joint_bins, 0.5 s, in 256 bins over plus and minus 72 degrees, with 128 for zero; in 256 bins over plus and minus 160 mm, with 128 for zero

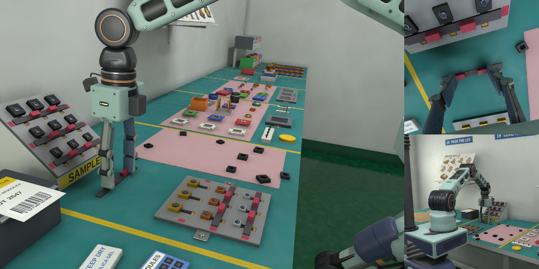R joints -19 62 -2 56 2 61 16, 659 207 25, 1 1 -100, 2 -100 -1, 67. Torso joints 307. Base. Camera 330 708 330, 28 -90 -34, -94 -32 8

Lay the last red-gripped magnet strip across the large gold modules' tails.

127 120 128 135 128 129 129 120 128 128 128 128
